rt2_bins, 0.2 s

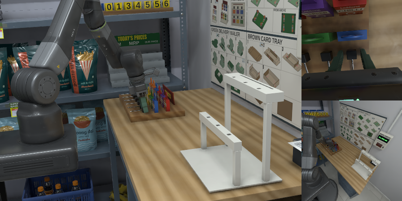R 470 274 43, 17 0 -99, 0 -100 0, 42. Base. Camera 200 -1248 504, 19 95 -27, 98 -21 -6

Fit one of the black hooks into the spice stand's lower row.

0 128 128 128 128 128 128 250 128 128 128
